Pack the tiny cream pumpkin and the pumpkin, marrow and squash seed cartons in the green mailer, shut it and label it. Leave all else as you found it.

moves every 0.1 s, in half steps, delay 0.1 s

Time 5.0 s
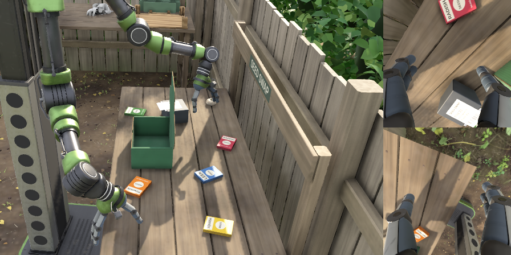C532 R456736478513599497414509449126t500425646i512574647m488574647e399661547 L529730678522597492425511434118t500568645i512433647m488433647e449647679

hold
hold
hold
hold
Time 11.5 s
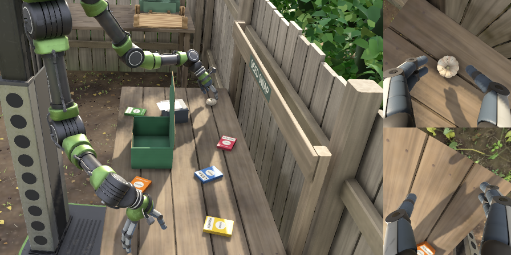C532 R482748485517598493426508434121t500430646i512569647m488569647e406692545 L541752744539588527557500418070t500544646i512456647m488456647e440680698

R616490555485460490500t500503500i500496500m500496500 L503546499t500494500i500505500m500505500
R615488557485460490500t500504500i500495500m500495500 L500536500t500494500i500507500m500507500
R614488559485460490500t500504500i500495500m500495500 L498524499t500488500i500512500m500512500
R611486559486462488500t500508500i500495500m500495500 Lt500488500i500512500m500512500
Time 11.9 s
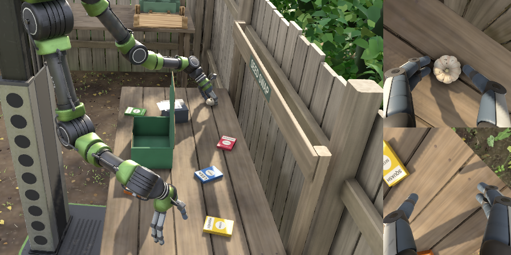C532 R503746495524596488444504417111t500435646i512563647m488563647e414690543 L542759744539588527557500418056t500537646i512463647m488463647e443677700

R611486559486462488500t500504500i500495500m500495500 Lt500498500i500501500m500501500
R609484563486462488500t500504500i500495500m500495500 Lt500498499i500501499m500504499
R607484564485462490500t500503500i500495500m500495500 L496504498t500494498i500503499m500507499
R601484561485464490500i500495500m500495500 L496502498t500492498i500505499m500508499
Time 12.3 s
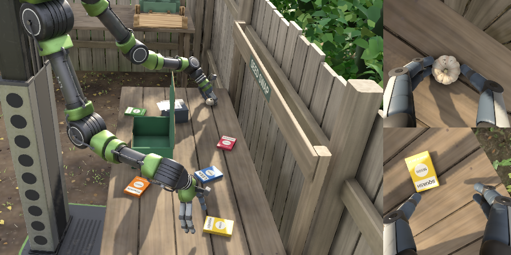C532 R520744504532594486462500407101t500440646i512558647m488558647e421688541 L542759745539588528557500418051t500534646i512467646m488464647e443677700

R582486552487470491500t500503500i500497500m500497500 L495492497t500491498i500506499m500510499
R559488538490478493500t500501500i500499500m500499500 L493480496
R531492522496486496500t500503500i500497500m500497500 L487458496499502502500m500510499
R512496508i500499500m500499500 L477440493501504503500
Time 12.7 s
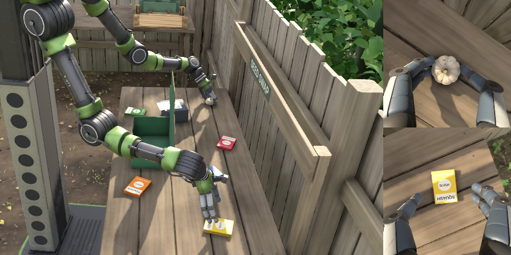C532 R535742513539591485479493402094t500443646i512554647m488554647e432684541 L541756744538588527557500418048t500532645i512469646m488465647e441679698

Rt500502500i500498500m500498500 L460428487504506506500
R498498499i500501500m500501500 L446426482505508509500
L444438481502508510500
L454456484503506508500
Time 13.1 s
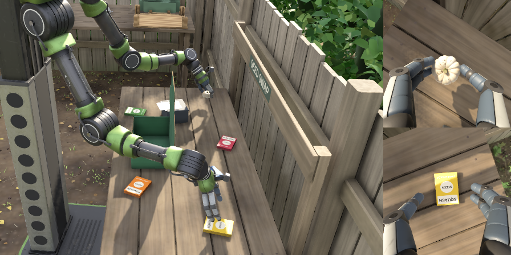C532 R536741513539591486480493402092t500444646i512553647m488553647e432684541 L534746742536589527554504416048t500532645i512469646m488465647e434683695

L473476491
L487490496501502503500
hold
hold
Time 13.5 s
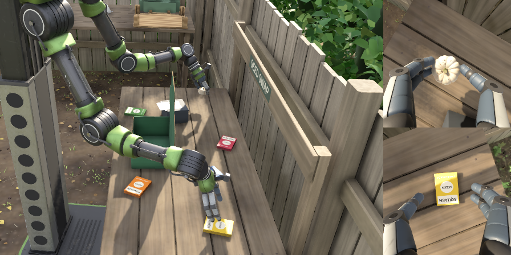C532 R536741513539591486480494402092t500445646i512554647m488554647e432683541 L530742740534590527552506415048t500532645i512469646m488465647e430686692

hold
R504516497t500502500i500498500m500498500 L478492489501502503500
R511536496i500497500m500497500 L456486476502504505500
R516552495498500499500i500497500m500497500 L428476460505508509500
R517560493t500504500i500496500m500496500 L408468448505510513500
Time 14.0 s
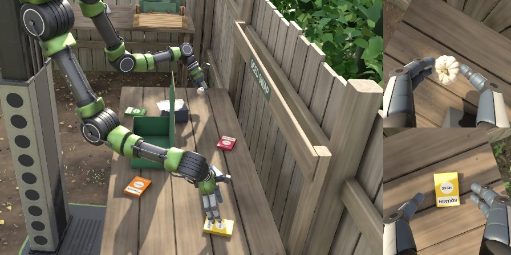C532 R537745513539591486480494402089t500446646i512552647m488552647e435682540 L525740738533591527550507414048t500532645i512469646m488465647e425688689

R514558494 L397462438505512516500
R506554496t500504500i500496500m500496500 L391458432505512516500
R503544499t500500499i500499500m500499500 L392456429507514517500
R498536499t500504500i500496500m500496500 L392454429506514519500
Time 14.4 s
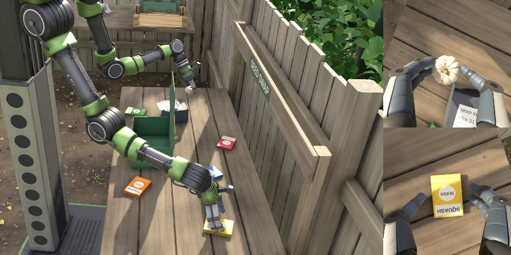C532 R539756512539591485480493402081t500450646i512548647m488548647e439679538 L508734727527592528543515411048t500532645i512469646m488465647e412692679

R498522499t500503500 L396452426506514519500
R498512499t500511500i500488500m500488500 L400450423505512518500
Rt500512500i500488500m500488500 L405450417503512517500
Rt500512500i500490500m500490500 L409452413501512516500
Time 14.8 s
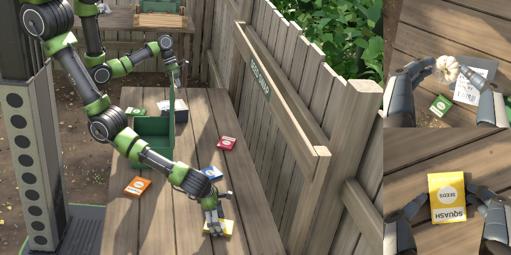C532 R540759512540591486480493402074t500453646i512544647m488544647e440678538 L492727716521593530535521409048t500532645i512469646m488465647e403694673

Rt500499500m500501500 L419454402501514512500
Rt500502500i500499500m500497500 L430458394499514506500
R497494501t500506499i500498499m500494499 L442462382496514500500
R495482502t500510499i500495499m500491499 L457468376494514495500
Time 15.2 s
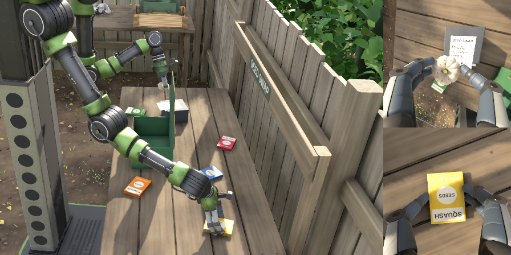C532 R540759512540591486480493402065t500457646i512536647m488540647e440678538 L476718697517594529525524406048t500532645i512469646m488465647e387693666

R489462508499498502500 L470474371490514488500
R479444514t500510499i500494500m500490499 L482480370487514485500
R463436529499496502500 L491486369485514481500
R448436537 L500494369484512479500
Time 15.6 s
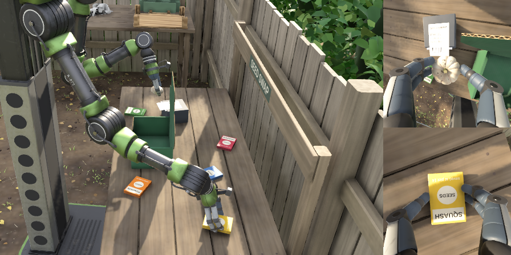C532 R538754513539591486481493402062t500459645i512535646m488540647e437681539 L472714677523594524519520404048t500532645i512469646m488465647e377691666

R448450537498496504500 L506502371482512478500
R458466531 L508512375482512478500
R476482517 L509524386484512479500
R488492510 L512540399487510482500
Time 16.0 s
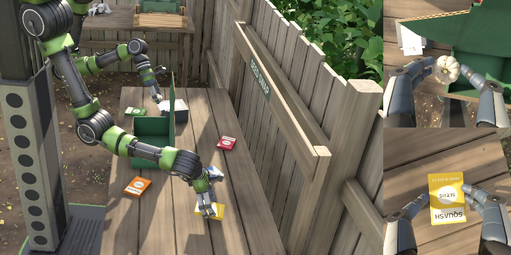C532 R530745519538591486483492402062t500459645i512535647m488540647e427686545 L473713655536592514514509401048t500532645i512469646m488465647e369689673

L510558420489508486500
L511576441492506489500
L510596462495504493500
L512608479
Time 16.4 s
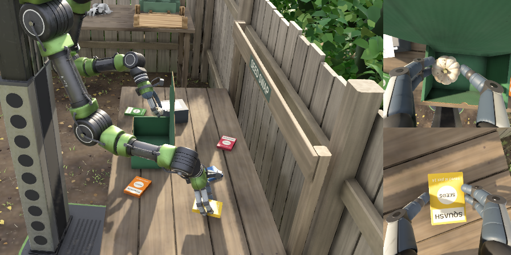C532 R529745520538591486483492402062t500459645i512535647m488540647e426687545 L475722640545589506510502401048t500532645i512469646m488465647e368688680

L512618490
L512618495
L510610498
L507594499
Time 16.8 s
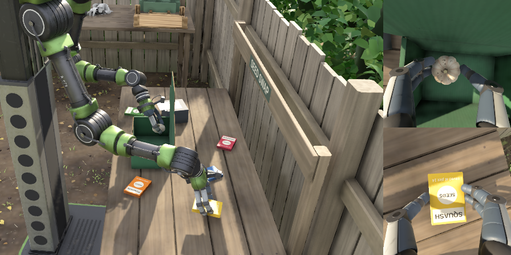C532 R529744520538591486483492402062t500459645i512535647m488540647e426687545 L478745636546589505509501400048t500532645i512469646m488465647e370689680

L502572501
L500552500
L497530501
hold
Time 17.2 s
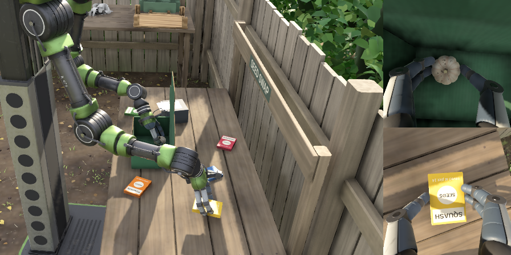C532 R529744520538591486483492402062t500459645i512535647m488540647e426687545 L479757636546589505509501400048t500532645i512469646m488465647e372689680

hold
hold
R484496514499498502500 Lt500496500i500503500m500505500
R467492531 L499502502498500499500t500499500i500501500m500500501
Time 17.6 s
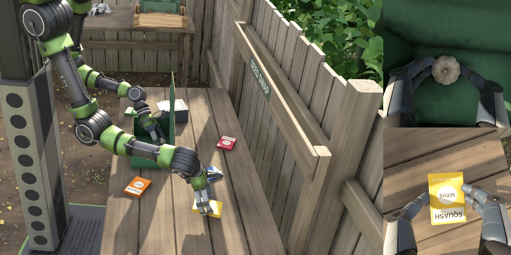C532 R529744520538592486483492402062t500459645i512535647m488540647e426687546 L479758636546589505509501400048t500532645i512469646m488465647e372689680

R440486553498496504500 Lt500501500i500498500m500498500
R422482566498494504500 L499502502t500503500i500497500m500497500
R409480575499492506500 L499498502t500504500i500496500m500495500
R403478579499492506500 L499490502t500507500i500493500m500492500
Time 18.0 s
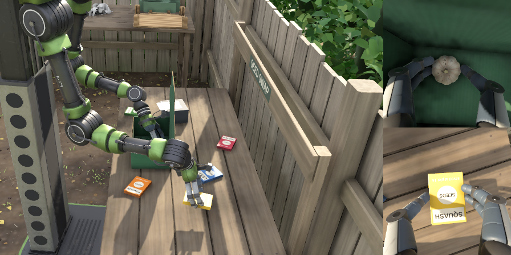C532 R519742529536592486486490401062t500459645i512535647m488540647e418690550 L479758636547588504509500400052t500535645i512467646m488464646e372689679

R398476575499492506500 L499470502m500492500
R395476573499492506500 L498448499m500496500
R396474571499492506500 L497418501t500505500i500495500m500498500
R398474575499490506500 L495394502502502501500t500505500i500495500
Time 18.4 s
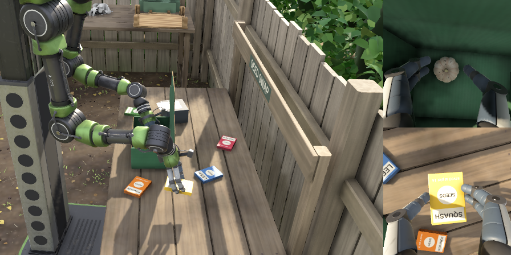C532 R501739542534593487491489401062t500459645i512535647m488540647e401693557 L479752636547588504509500400065t500541645i512461646m488457647e371689680

R406472583500490504500 L481382515504506511500t500506500i500494500m500497500
R414470592501492503500 L465384530505512521500
R428468600502492501500 L452394548507516530500t500505500i500494500m500495500
R438468608503492499500 L446406560510520534500i500496500
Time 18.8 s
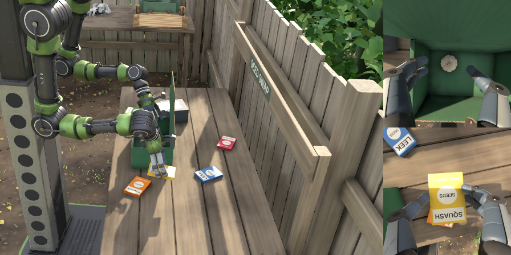C532 R485734557532594488497488401062t500459645i512535647m488540647e385693562 L475733639540591504504502400075t500547645i512455646m488454647e369689679

R449468613503492499500 L456424581509518531500t500506500i500494500m500494500
R457470615504492500500 L472446602505514525500t500503500i500496500m500497500
R464470618505492498500 L493476617502508514500t500506500i500494500m500494500
R469470621505492498500 L514500625498504504500t500503500i500496500m500496500
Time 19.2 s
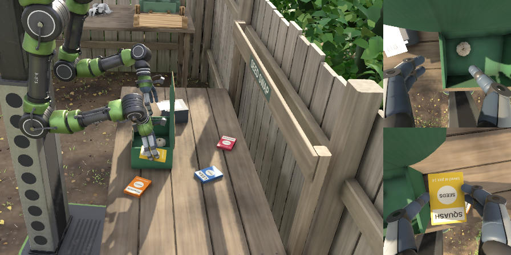C532 R476728576533594491501490401062t500459645i512535647m488540647e374692559 L468720654525597504493506400086t500552645i512449646m488449647e372690672

R473472623504492496500 L529520626497498496500t500506500i500494500m500493500
R474476621504494496500 L539530624495496491500
R477486614504494496500 L543540621495492487500
R478496603504494497500 L543544620495492484500t500502500i500498500
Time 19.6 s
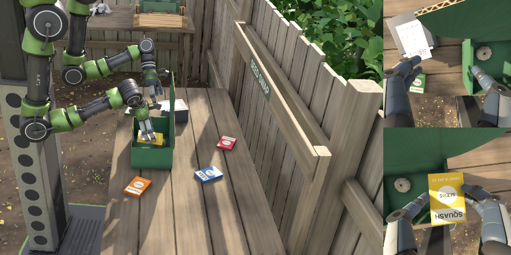C532 R471724598536593494505491401062t500459645i512535647m488540647e375692553 L473723675527596502494504400098t500558645i512443647m488443647e379692664

R481518589504494497500 L543546617494490481500
R485540575504496500500 L534546615494490477500
R489570548504498504500 L510544610495488471500
R494594526504498511500 L479538597496486467500
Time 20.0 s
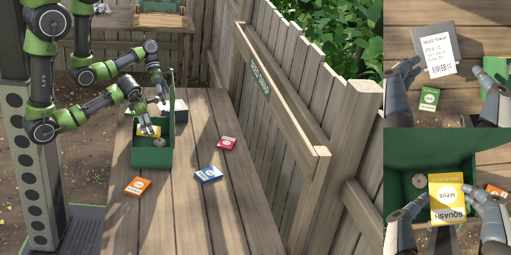C532 R468729614536593496508493401062t500459645i512535647m488540647e380692550 L480732698541591499501499400100t500559645i512442647m488442647e390693664

R497610510503500513500 L435522559499486466500
R498612504502500514500 L400504517503488466500
R499600502501500512500 L383488480505492471500
R500586500500500509500 L386482459506494479500
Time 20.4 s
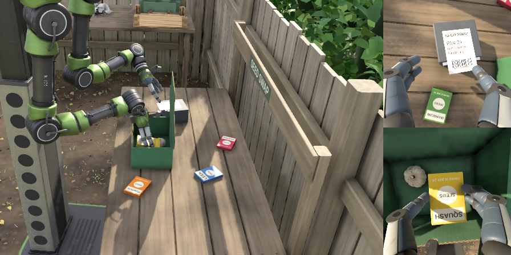C532 R468749616528596497509494401062t500459645i512535647m488540647e382693552 L466735705558581502507498400100t500559645i512442647m488442647e385691650

R498566499 L409480457507496486500
R500548500501500503500t500506500i500495499m500492499 L435484465504498491500
R500528500t500502500i500498500m500497500 L463490480
R500514500t500499500i500501500m500501500 L484496492501500498500
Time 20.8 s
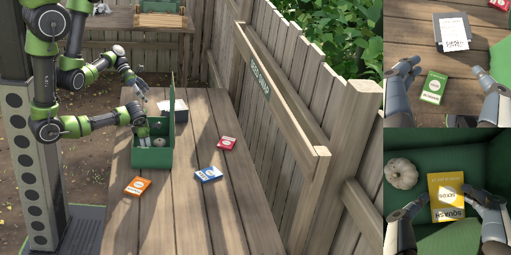C532 R468758616526597497509495401062t500458645i512535646m488540647e383693553 L454732699564577506509500400100t500559645i512442647m488442647e383686636

Rt500498500i500502501m500503500
Rt500497500i500504501m500504500
Rt500496500i500505501m500504500
Rt500494500i500514501m500506500
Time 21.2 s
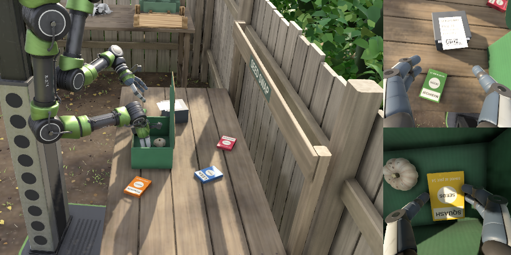C532 R468758616526596497508494401067t500456645i512535646m488543647e384693553 L453731699564576506509500400100t500559645i512442647m488442647e383685633

Rt500496500i500516501m500503500
Rt500498500i500517501m500502500
hold
Ri500499500
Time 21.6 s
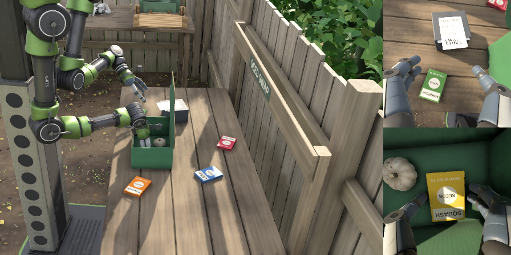C532 R468759616526597497509495401081t500452645i512552647m488547647e384693553 L453731699564577506509500400100t500559645i512442647m488442647e383685634

R498492499i500495500e500492500 L498492499e500492500
R498478499e500478500 L498478499e500478500
R500460500i500497500e500462500 L498460499e500462500
R500446500e500452500 L498444499e500452500
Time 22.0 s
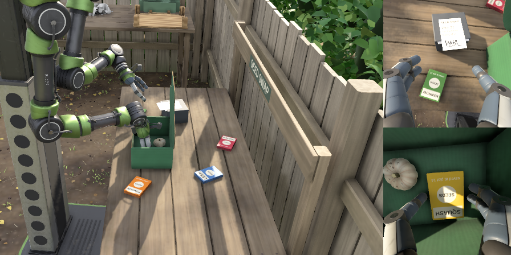C532 R468757616526597497509495401080t500451645i512549647m488547647e384692553 L453729699564577506509500400100t500559645i512442647m488442647e383684633

R499438502e500448500 L498438499e500448500
R497438501e500448500 L498440499e500448500
R498444499e500448500 L497446501e500448500
R498446499e500448500 L499448502e500448500
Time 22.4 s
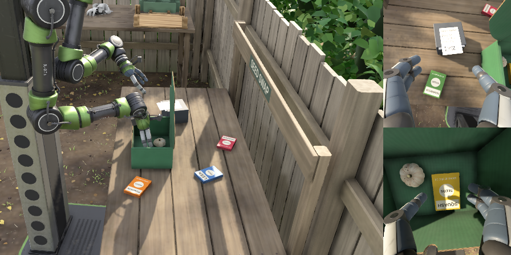C532 R468746616526597497509495401079t500451645i512548647m488547647e383683553 L453719698564577506509500400100t500559645i512442647m488442647e383675633

R500448500e500448500 L499448502e500448500
R500448500e500448500 L500448500e500448500
R500450500e500448500 L498448499e500448500
R498452499e500448500 L498452499e500448500
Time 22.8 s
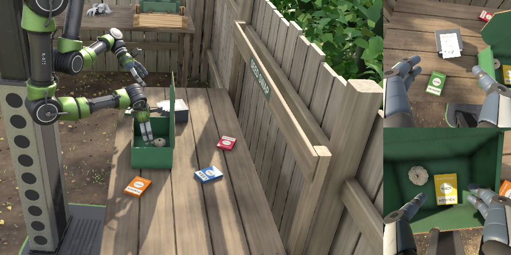C532 R468736616526597497509495401079t500451645i512548647m488547647e383672553 L453708699564577506509500400100t500559645i512442647m488442647e383664633

R498462499e502448501 L498462499e500448500
R498476499e502464501 L498476499e500464500
hold
hold
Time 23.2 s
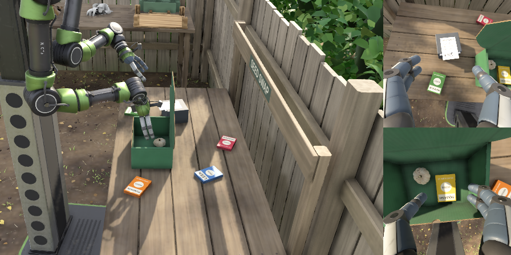C532 R468731615526597497509495401079t500451645i512548647m488547647e384665553 L453704699564577506509500400100t500559645i512442647m488442647e383657633

hold
R501482485
R502468470
R502458461
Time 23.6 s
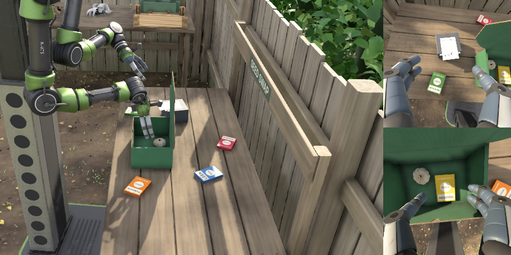C532 R469729613526597497509495401079t500451645i512548647m488547647e382665553 L453704699564577506509500400100t500559645i512442647m488442647e383657633

R501460462
R500472473
hold
hold
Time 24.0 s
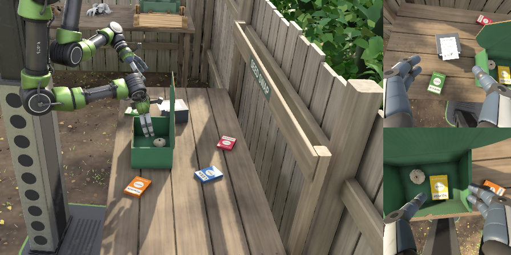C532 R469724608526597498509495401079t500451645i512548647m488547647e380664552 L453703698564577506509500400100t500559645i512442647m488442647e383657633

hold
hold
hold
B499500500
B492499504
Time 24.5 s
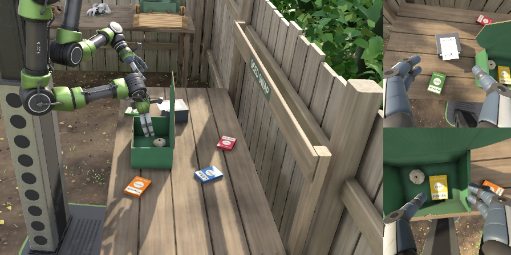C532 R469724608526597497509495401079t500451645i512548647m488547647e380664553 L453703699564577506509500400100t500559645i512442647m488442647e383657633

R498498499 B478498511
B463497518
B451497523
B445496526
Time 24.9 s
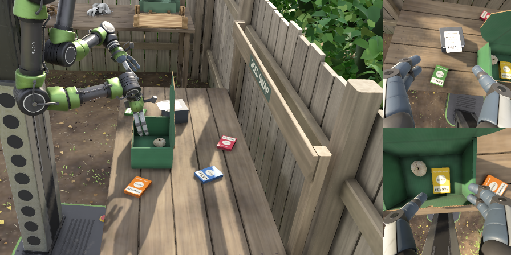C532 R456724612525597499514495401079t500451645i512548647m488547647e368664552 L436704701563577509513500401100t500559645i512442647m488442647e369657633

B443495527
L502500501 B448495525
B457496521
B470498514
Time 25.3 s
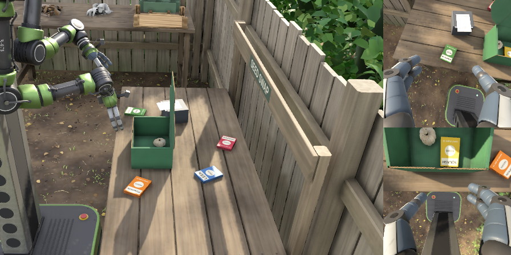C532 R433723616526596500520495402079t500451645i512548647m488547647e354664551 L407703704564576513520500402100t500559645i512442647m488442647e349657632

B486499507
hold
hold
hold
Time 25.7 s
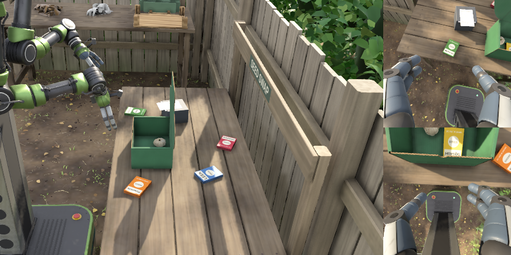C532 R428723617526597501522495403079t500451645i512548647m488547647e348665550 L401703705563576514522500402100t500559645i512442647m488442647e340657631

hold
hold
L498512513502500496500t500498500i500502500m500501500 B500500500
L513532529i500501500
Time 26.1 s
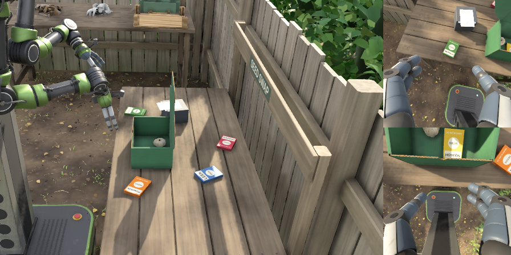C532 R429724617526597501522495403079t500451645i512548647m488547647e348664550 L401703705563576514522500402100t500559645i512442647m488442647e341657631

L538558541502504501500t500494501i500504501m500504501
L558576544503512508500t500499500i500501500m500500499
L573586534501522516500t500496500i500503500m500503500
L582588518501528525500t500500499
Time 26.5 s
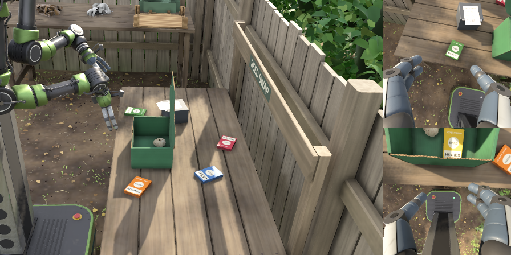C532 R429724617526597501522495403079t500451645i512548647m488547647e348664550 L408714711562577513518502402094t500556646i512445647m488444647e341660639

L589586501502530528500t500498500
L592584490504530529500t500501500m500501500
L594580482504528529500
L591574478505526527500
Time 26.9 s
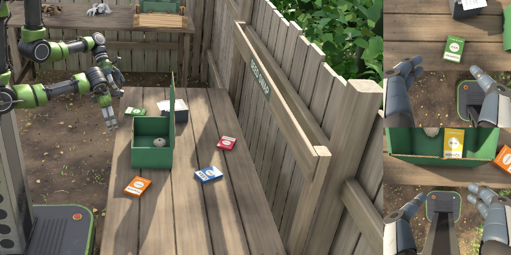C532 R429724617526597501522495403079t500451645i512548647m488547647e348664550 L424730712550587503500504400091t500555646i512446647m488446647e343665658

L575558479505522522500
L554542482504516515500
L529522490503508508500
hold
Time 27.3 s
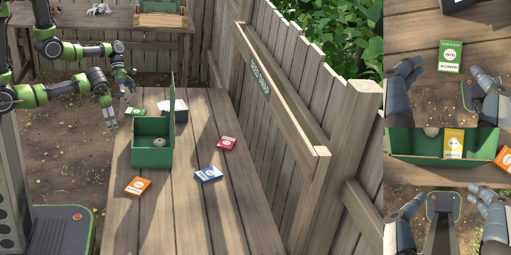C532 R429724617526597501522495403079t500451645i512548647m488547647e348664550 L436740709538592500487506401092t500555646i512446647m488446647e353666671

hold
hold
hold
R511500483501506498500t500497500i500503500m500503500 L506518496
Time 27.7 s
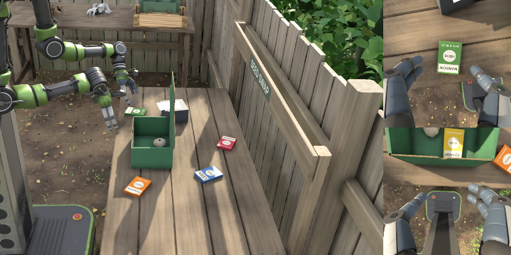C532 R429724617526597501522495403079t500451645i512548647m488547647e348664550 L437741708538593500486506401092t500555646i512446647m488446647e354666672

R522502464499510497500t500496500i500504500m500504500 L516536495500502500500t500496500i500503500m500503500
R535502439500518496500t500494500i500505500m500506500 L527554491t500497500
R544502421500522496500t500496500m500504500 L529562490i500502500m500502500
R550502409501526494500t500494500i500505500m500506500 L523562489t500494500i500505500m500505500
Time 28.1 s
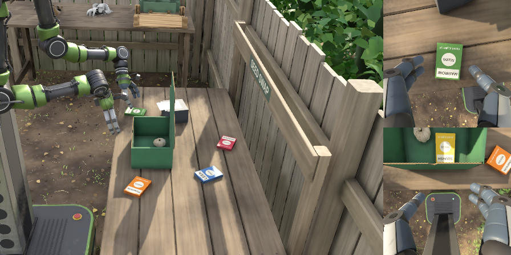C532 R435724609527596499513495401089t500446645i512552647m488552647e346664551 L441749707538593500485506401087t500552646i512448647m488448647e359665675

R552502405499528493500t500496500 L512558493t500499500i500501500m500500499
R552502405499528493500t500494500i500506500m500506500 L504548496500500500500t500496500i500503500m500503500
R551504407499528493500 L501538498t500497500i500503500m500503500
R549506410499528493500t500494500i500507500m500506500 L498522499t500488500i500512500m500512500
